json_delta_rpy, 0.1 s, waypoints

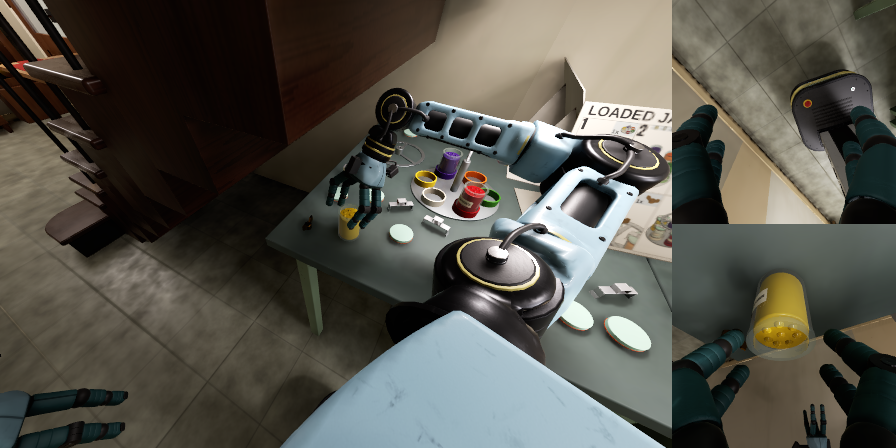R 349 -354 85, 11 46 -88, -97 24 0, 68, tips 19 -42 131, 19 42 131, -19 43 131, -19 -42 131. L 364 179 50, 0 0 -100, -34 -94 0, 112, tips 19 66 131, 19 -66 131, -19 -66 131, -19 66 131. Base. Head -47 46. Camera 107 -60 441, 47 -51 -72, -73 -68 0

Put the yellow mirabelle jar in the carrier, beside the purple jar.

{"right": {"position": {"x": 0.6, "y": 2.8, "z": -2.5}, "rotation": {"roll": 0.2, "pitch": -0.3, "yaw": -0.1}, "grip": 0.52, "thumb": {"thumb_x": 0.0, "thumb_y": 6.0, "thumb_z": 0.0}, "index": {"index_x": 0.0, "index_y": -8.0, "index_z": 0.0}, "middle": {"middle_x": 0.0, "middle_y": -8.0, "middle_z": 0.0}, "ring": {"ring_x": 0.0, "ring_y": 8.0, "ring_z": 0.0}}, "left": {"position": {"x": -0.1, "y": -0.1, "z": 0.2}}, "base": {"forward": -0.1, "left": 0.0, "turn_left": -0.1}, "head": {"pan": 0.1, "tilt": 0.0}}
